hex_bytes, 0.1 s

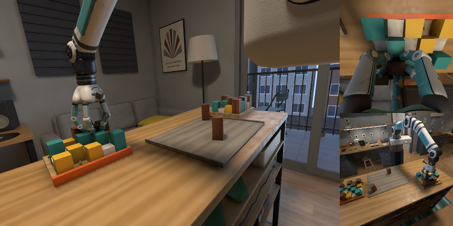R -285 150 552, -2 100 0, -99 -2 16, 43, tips 0 -28 146, 26 -9 146, 16 24 147, -19 26 147, -28 -9 146. Base. Camera 257, -2 22 98, 100 8 0

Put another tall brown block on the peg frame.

8067F6774800800800B108007BA80083D7F27FF81B8298007D783080C7C57E67FF800800800
